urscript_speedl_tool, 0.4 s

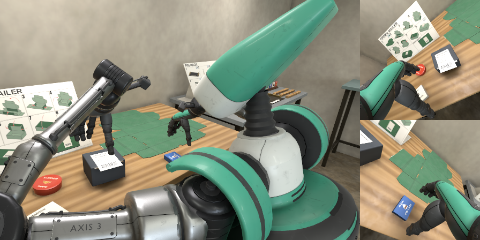R 23 418 875, 0 100 0, -70 0 72, 93, tips 15 -7 124, 21 101 125, 4 102 125, -12 102 122, -28 101 104. L -200 305 580, 0 100 0, 75 0 -66, 96, tips 15 12 123, 21 -106 124, 4 -106 125, -13 -107 122, -28 -104 102. Base. Camera 1308, 2 36 93, 100 -6 0

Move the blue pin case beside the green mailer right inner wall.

speedl(in_tool([0.015, 0.035, 0.071, 0.01, 0.01, 0.14]), a=5) # right
rq_move(11) # right
set_thumb([0.001, 0.002, 0.000]) # right
set_index([0.000, -0.003, 0.000]) # right
set_middle([0.000, 0.000, 0.000]) # right
set_ring([0.000, 0.000, 0.000]) # right
set_little([0.000, -0.003, 0.001]) # right
speedl(in_tool([0.000, 0.000, 0.000, 0.00, 0.00, 0.00]), a=5) # left
rq_move(0) # left
set_thumb([0.000, 0.000, 0.000]) # left
set_index([0.000, 0.000, 0.000]) # left
set_middle([0.000, 0.000, 0.000]) # left
set_ring([0.000, 0.000, 0.000]) # left
set_little([0.000, 0.000, 0.000]) # left
set_base([0.000, 0.000, 0.000])
